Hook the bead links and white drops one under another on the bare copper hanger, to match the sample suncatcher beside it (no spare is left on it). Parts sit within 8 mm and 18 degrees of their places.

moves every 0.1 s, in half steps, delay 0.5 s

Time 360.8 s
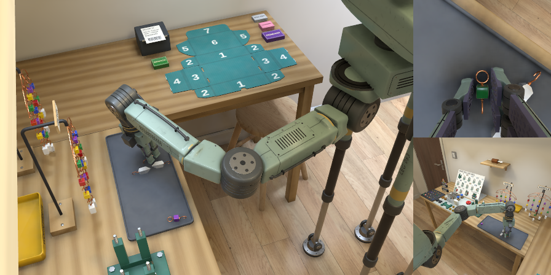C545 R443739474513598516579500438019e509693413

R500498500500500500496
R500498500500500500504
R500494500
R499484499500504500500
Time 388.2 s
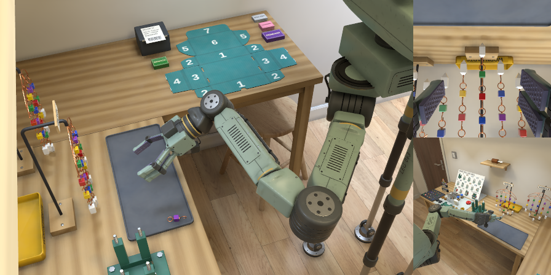C545 R446711440418550473532500405084e546692382

hold
hold
hold
hold
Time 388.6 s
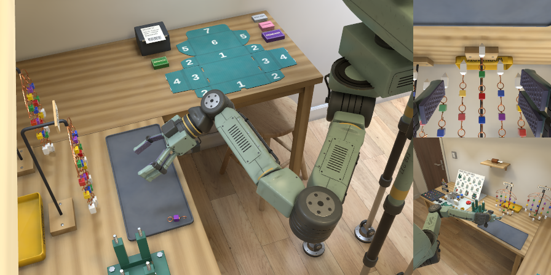C545 R446711440418551472532500405084e546692382

hold
hold
hold
hold
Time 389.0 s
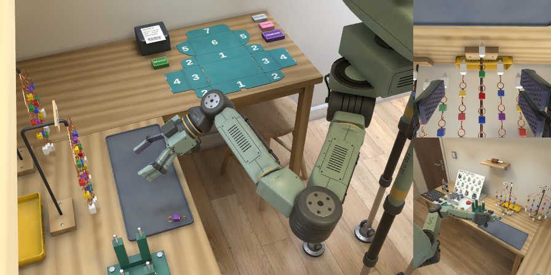C545 R446711440418551472532500405084e546692382

hold
hold
hold
hold
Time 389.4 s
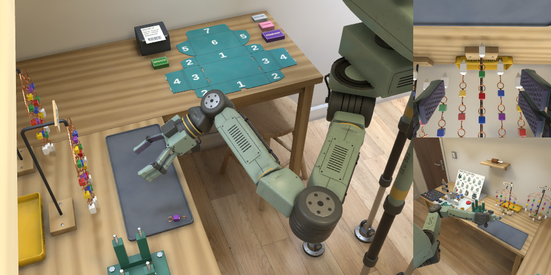C545 R446711440418551472532500405084e546692382

done
